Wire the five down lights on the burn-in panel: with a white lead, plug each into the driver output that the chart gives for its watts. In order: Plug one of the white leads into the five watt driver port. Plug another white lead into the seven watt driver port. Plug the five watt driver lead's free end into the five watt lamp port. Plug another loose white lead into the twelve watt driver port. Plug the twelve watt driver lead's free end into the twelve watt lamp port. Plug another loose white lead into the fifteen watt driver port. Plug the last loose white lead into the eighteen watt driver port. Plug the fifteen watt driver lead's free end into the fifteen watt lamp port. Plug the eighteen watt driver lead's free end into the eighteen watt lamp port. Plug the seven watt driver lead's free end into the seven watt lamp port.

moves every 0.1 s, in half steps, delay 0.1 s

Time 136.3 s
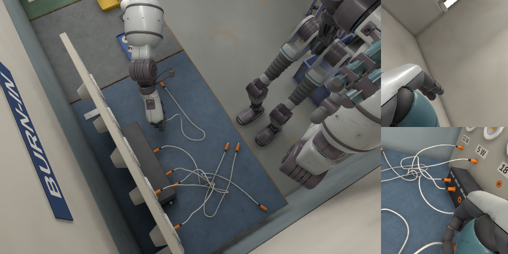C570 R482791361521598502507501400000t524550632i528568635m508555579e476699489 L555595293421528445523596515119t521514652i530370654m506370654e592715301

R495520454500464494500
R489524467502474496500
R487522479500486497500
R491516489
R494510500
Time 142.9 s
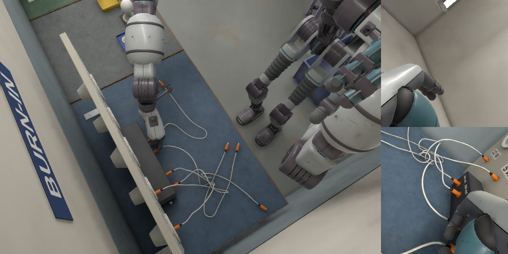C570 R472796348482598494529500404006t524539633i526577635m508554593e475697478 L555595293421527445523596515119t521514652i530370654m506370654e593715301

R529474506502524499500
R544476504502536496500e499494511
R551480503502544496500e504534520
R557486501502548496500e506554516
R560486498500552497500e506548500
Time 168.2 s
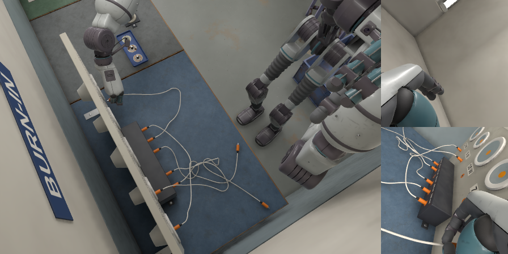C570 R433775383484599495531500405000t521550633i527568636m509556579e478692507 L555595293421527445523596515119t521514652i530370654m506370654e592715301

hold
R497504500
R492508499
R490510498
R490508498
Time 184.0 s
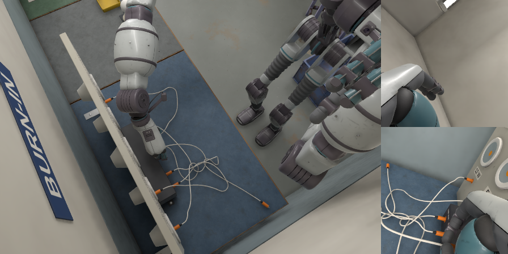C570 R480774329513599504530500405000t524547633i528567636m509554588e477688457 L555595293421528445523596515119t521514652i530370654m506370654e592715300

hold
hold
hold
Rm500500499
R497500500498500501500
R495500497497498505500
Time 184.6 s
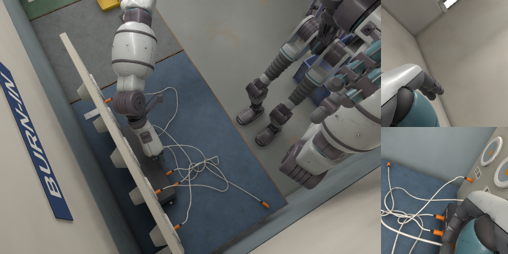C570 R479775328513599504531500405000t524547633i528567636m509554588e477688456 L555595293421527445523596515119t521514652i530370654m506370654e592715300

R489500494496500511500
R486500491495500518500
R482498489492500521500
R482500489493500522500e502472499
R480500489493500522500e502468493
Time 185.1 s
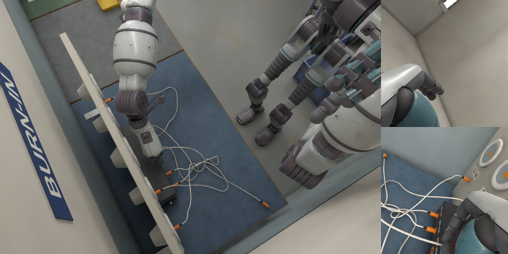C570 R475775326498600499531500405000t524547633i528567636m509554588e477684456 L555595293421527445523596515119t521514652i530370654m506370654e593715301

R482500489493500522500
R482506492493500519500
R481500487493500517500
R484504490496500511500
R488504492498500507500
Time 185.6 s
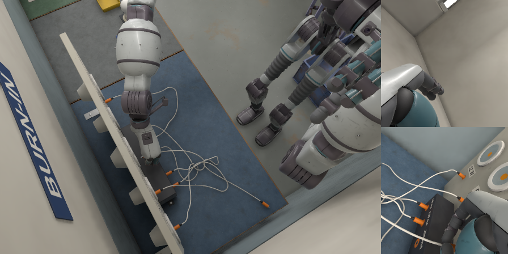C570 R469775323482598494531500405000t524547633i528567636m509554588e477679454 L555595293421527445523596515119t521514652i530370654m506370654e593715301

R493504495
hold
hold
hold
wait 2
R496504498
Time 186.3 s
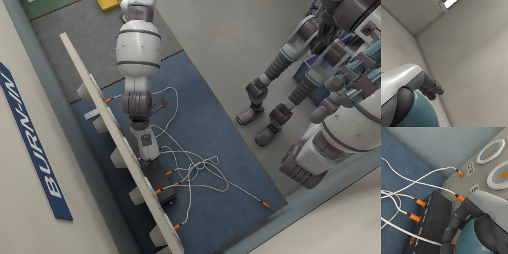C570 R468776322481598493531500405000t524547633i528567636m509554588e477679454 L555595293421527445523596515119t521514652i530370654m506370654e593715301

R490508495502502499500
R490510495
R492506494
R493506495
R495504497
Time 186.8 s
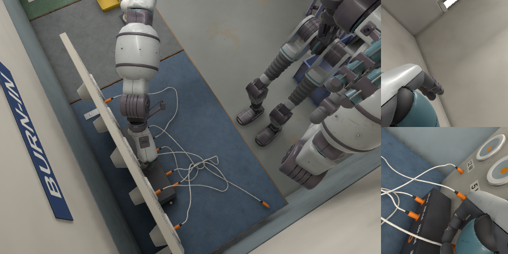C570 R466778321481598494530500405000t524547633i527567636m509554588e478682452 L555595293421527445523596515119t521514652i530370654m506370654e593715301

R496502498
hold
hold
hold
R500496500500500503500
R500488500498500504500
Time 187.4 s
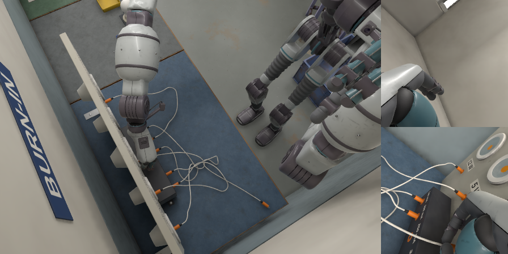C570 R466778321481598494530500405000t524547633i527567636m509554588e478682452 L555595293421527445523596515119t521514652i530370654m506370654e593715301

R500482500497500508500i501496498e501470502
R498480501497500508500e501466502
R497480500497500508500
R496488501t500504498
R496494498500500503500t501505498i501495497m500500498
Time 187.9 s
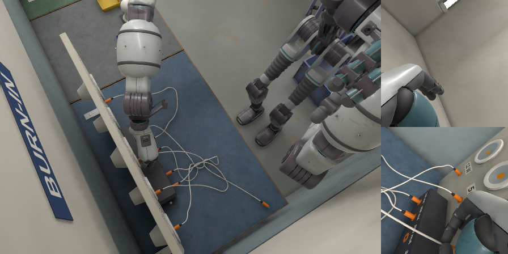C570 R466774321475596492531500405000t525547633i528568637m509554588e478675452 L555595293421527445523596515119t521514652i530370654m506370654e593715301

Ri501494496m500500497
Rt500506497i501493496m500500497
R497500500t500507497m500500497
Ri501492495
R494500500t500508497m499500500
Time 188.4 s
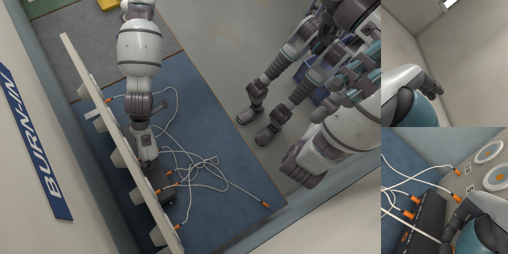C570 R466773321474596492531500405000t524547633i527568637m509554583e478675452 L555595293421527445523596515119t521514652i530370654m506370654e593715301

R490500498t501508496m500500502
R488500495t501509496i502491494
R486500493i502490494
R483500493
R481500493t501511495i502489493
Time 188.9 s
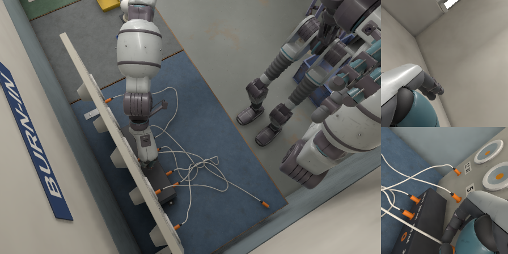C570 R465774320474596492531500405000t524547633i527567636m509554585e478676452 L555595293421527445523596515119t521514652i530370654m506370654e593715301

R486500493
hold
Rt501512494i502488493
hold
Rt502514494i503487492
R493498498
R498500501500500500500t502515493i503487491m500500499
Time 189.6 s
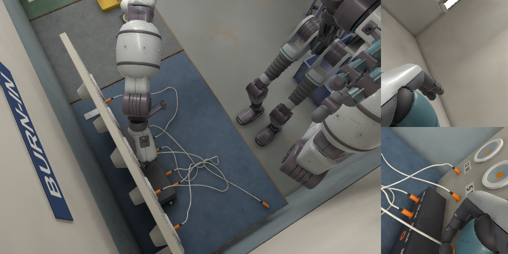C570 R465774320474596492531500405000t524547633i527567637m509554585e478676451 L555595293421527445523596515119t521514652i530370654m506370654e593715301

R501500502t501511494i502490493m500500501
Rt501502497i501499496m500500503
Rt500495500i499507499m499501505
Rt500493501i499509499m499502505
Rt500492501i499508500m500500503
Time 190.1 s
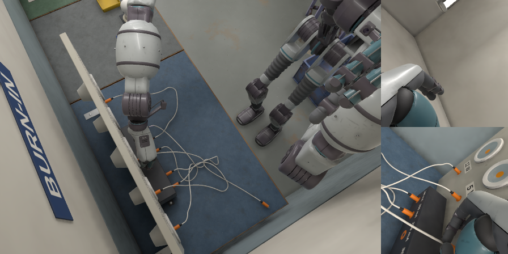C570 R465774320474596492531500405000t524545632i527571635m509555589e478676452 L554595293421527445523596515119t521514652i530370654m506370654e592715301

R501500502t500496501i500503500m500500502
Rt500499500
R507492502t500499500i500501500m500499502
R517484504
R542478506e504460502
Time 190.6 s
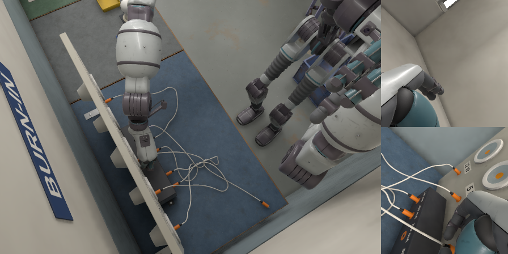C570 R466773320474596492531500405006t524540633i527577635m508555592e478674452 L554595293421528445523596515119t521514652i530370654m506370654e592715301

R573480508e508446493
R603486503502502499500e513440481
R623500501503504495500e508472482
R629506493503506492500e504504480
R628514489502510490500e505518472
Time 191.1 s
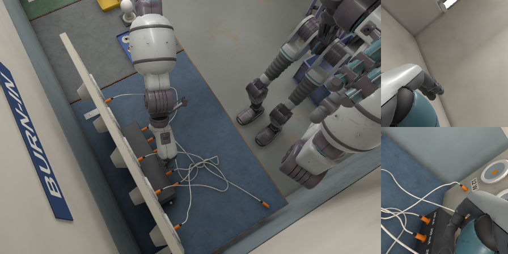C570 R493770321476597494528501404006t524539633i527577635m509554593e480666449 L555595293421527445523596515119t521514652i530370654m506370654e593715301

R627518482502510490500
R628520476504510489500
R628526473502510487500e512540444
R624526469502510487500e517542437
R620528461502512487500e523548429
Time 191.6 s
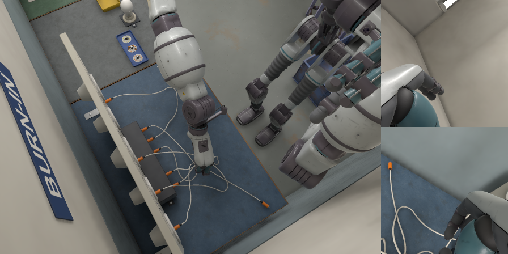C570 R527776315486599498519501402006t524539633i527577635m509554593e483674436 L555595293421528445523596515119t521514652i530370654m506370654e593715301

R615530455501512489500e529554424
R613534450501512489500e534558423
R607538443501512486500e539562423
R596538437499512487500e545560424
R581538435499510490500e547556429
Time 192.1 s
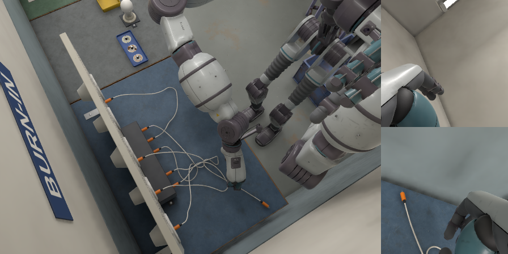C570 R553784303496600501509501400006t524539633i527577635m509554593e493688415 L555595293421528445523596515119t521514652i530370654m506370654e593715301

R561540442499506493500e544550441
R540536449499504496500e537540454
R519530464e525530470
R508524482e514522485
R499514493e505512496
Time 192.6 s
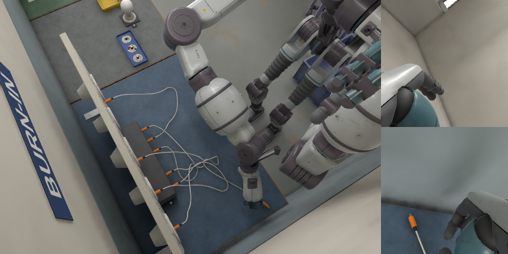C570 R566793290500600501504501400006t524539633i527577635m509554593e501698404 L555595293421528445523596516119t521514652i530370654m506370654e593715301

hold
hold
hold
hold
hold
R507508502
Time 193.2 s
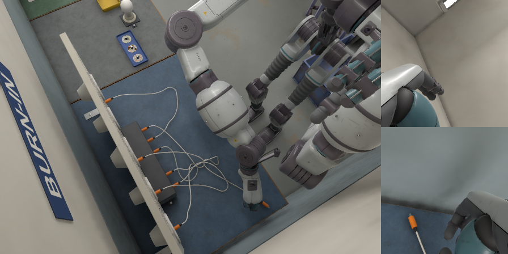C570 R566794289500600500505500400006t524539633i527577635m509554593e501698404 L555595293421527445523596515119t521514652i530370654m506370654e593715301

R515516505
R522534507
R521546506
R514552504e512536495
R506542500e509526498
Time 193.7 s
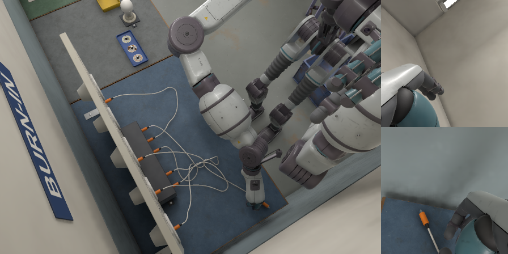C570 R570803291500600500505500400006t524539633i527577635m509554593e504706403 L555595293421528445523596515119t521514652i530370654m506370654e593715301

R500528500e504518499
R498518501e503512500
Re501504502
hold
Ri499501501
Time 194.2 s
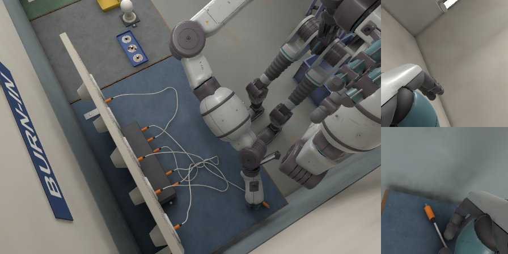C570 R570807291500600500505500400006t524539633i527577634m509554593e505708402 L555595293421527445523596515119t521514652i530370654m506370654e593715301

hold
R500504500t500504500i500498501
Rt500505500i500496501
hold
Rt500503500i500496500
Rt500502500i501496500
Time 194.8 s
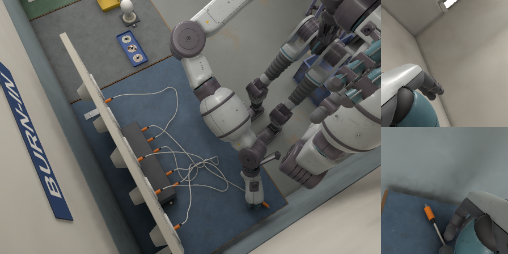C570 R570807290500600500504500400000t524544633i527575635m509554593e505708402 L555595293421527445523596515119t521514652i530370654m506370654e593715301

Rt500503500i500496500
Rt500503500i500496501
R500504503t500503500i500496501
Rt500504500i500496501
Rt500504500i501496500
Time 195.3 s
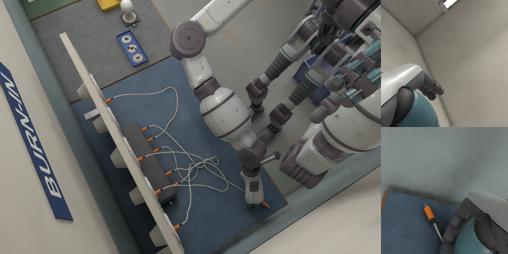C570 R570807290500600500504500400000t524547633i527570635m509554593e505708402 L555595293421527445523596515119t521514652i530370654m506370654e593715301

Rt500504500i501495500
Rt500504500
Rt500504500i500496500
Rt500502499i500495499
Rt501505496i501495497m500500499
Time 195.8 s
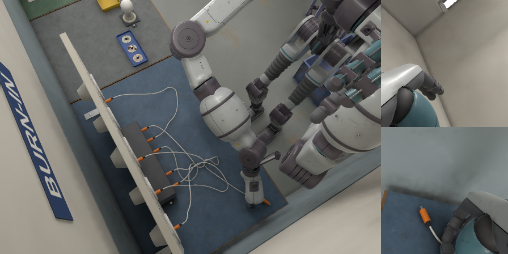C570 R570807290500600500504500400000t524550634i527567636m509554593e505708402 L555595293421527445523596515119t521514652i530370654m506370654e593715301

Rt503516490i503485491m500500497
Rt505525483i505477484m500499496
Rt505527481i505475482m500500496
Rm500500496
Rm500500496
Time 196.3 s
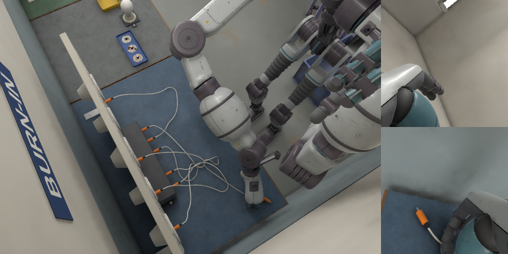C570 R570807291500600500504500400000t524551633i528566635m509554588e505708402 L555595293421527445523596515119t521514652i530370654m506370654e593715301

Rm500500496
Rm500500496
Rm500500496
R500500503500502500500m500500496
R500490506500504500500
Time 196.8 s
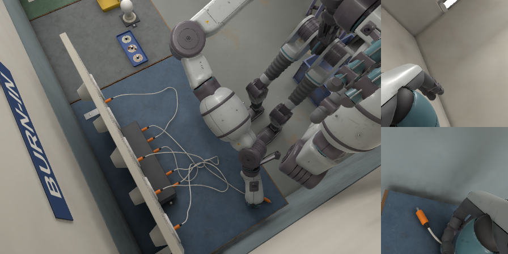C570 R570807291500600500504500400000t524551634i528566635m509554581e504708403 L555595293421527445523596515119t521514652i530370654m506370654e593715301

R498474510500512500500m500501498
R496458517500522500500m500502498e488486511
R492450528500532500500e483486514
R490446540501542502500e482488519
R487450549501550502500e485494519
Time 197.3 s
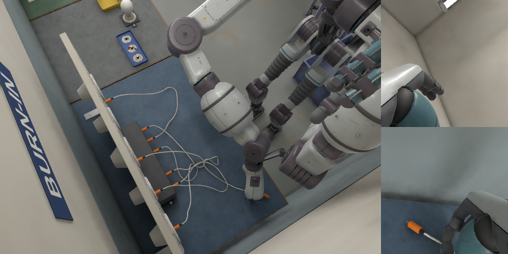C570 R569798295501600499485500401000t524551634i528566635m509556579e501706407 L555595293421527445523596515119t521514652i530370654m506370654e593715301

R486456554501552502500e489498515
R486470557503554500500e494506511
R485484558503556500500e498514507
R485496558501556502500e503520503
R487510562501554502500e507530502
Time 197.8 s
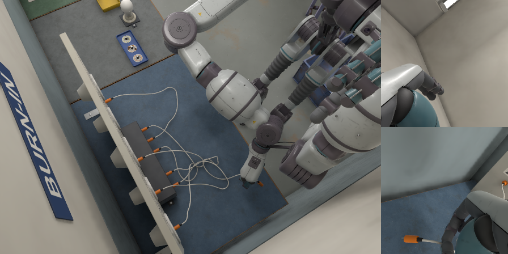C570 R565789310501600499441500419000t524551634i528566635m509556578e499709410 L555595293421527445523596515119t521514652i530370654m506370654e593715301

R486522560504554502500e508538501
R486532557504554502500e514546501
R489544555504550502500e515554502
R488550547501546502500e517554504
R490552540501538502500e517552504
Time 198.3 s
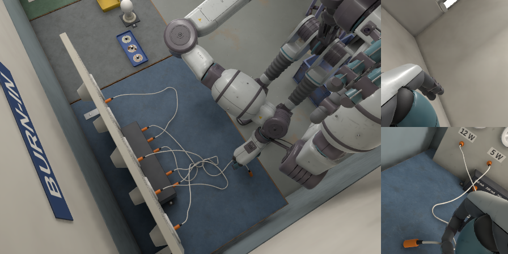C570 R561798326501600499409500459000t524551634i528566635m509556578e501721412 L555595293421528445523596515119t521514652i530370654m506370654e593715301

R492546531501528502500e515542505
R496538522503520500500e512532505
R496528514
R498518507501504502500
hold
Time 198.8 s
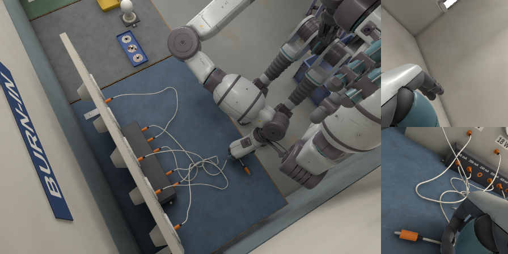C570 R560806331501600500404500473000t524551634i528566635m509556578e503729414 L555595293421527445523596515119t521514652i530370654m506370654e593715301

hold
hold
Rt505526482i505476483
R500498500t503518487i503483488m500499503
Rt501502495i500498496m500498509
Rt500491500i498509500m500499508
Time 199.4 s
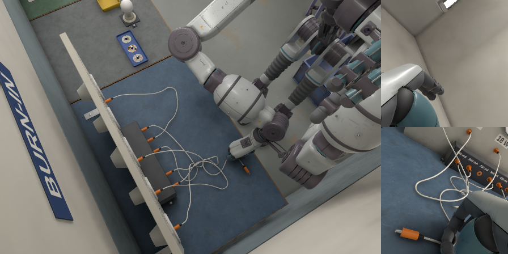C570 R560806331500600500404500474000t524551633i528566635m509555582e503729414 L555595293421527445523596515119t521514652i530370654m506370654e593715301

Rt500489500i498511501m500499510
Rt500489501i498511502m500498505
Rt500495501i499504501m500499504
Rt500499500m500501502
Rt500501500i500498500
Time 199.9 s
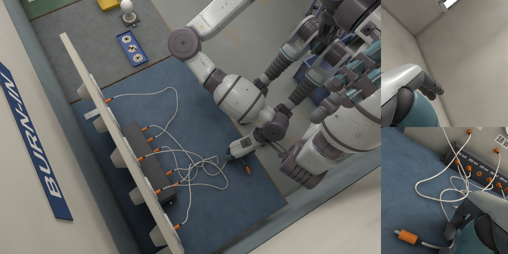C570 R560806331500600500404500474006t524539633i526578636m509553591e503729414 L555595293421527445523596515119t521514652i530370654m506370654e593715301

hold
R500498500t500499500i500501499
R500492500500496500500
R500484500500490500500i500502500
R500480497500476500500
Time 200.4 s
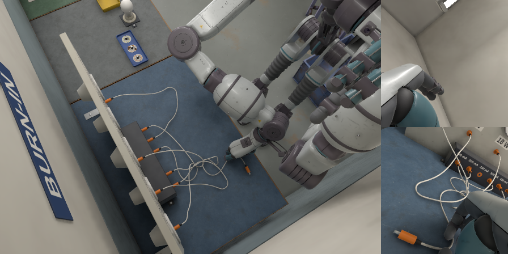C570 R560805331500600500404500471007t524539633i526578635m509554593e502727414 L555595293421527445523596515119t521514652i530370654m506370654e593715301

R501478492500462500500e472456511
R501478489500448500500e465444517
R501478486499440498500e463440524
R502480485499436498500e464442532
R502482485499434498500e465446533
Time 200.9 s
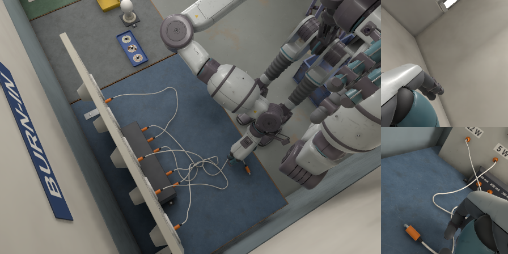C570 R560799328499600500428500431007t524539633i526578635m509554593e495714419 L555595293421527445523596515119t521514652i530370654m506370654e593715301

R505484485499434498500e468450533
R504488483499434498500e471452531
R504486480499434498500e476448527
R505488482500436497500e480446520
R505488482500436497500e486442512
